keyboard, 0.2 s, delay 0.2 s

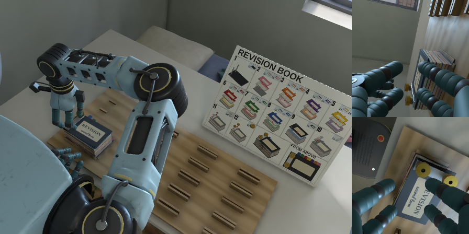R -237 761 605, 0 100 1, 14 -1 99, 34, tips 19 -25 131, 19 25 131, -19 25 131, -19 -25 131. L -212 792 491, 53 10 84, 10 98 -18, 17, tips 19 17 131, 19 -16 131, -19 -16 131, -19 16 131. Base. Camera 897, 7 77 64, 100 -9 0

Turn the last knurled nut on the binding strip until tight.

R> d36 r13 s25
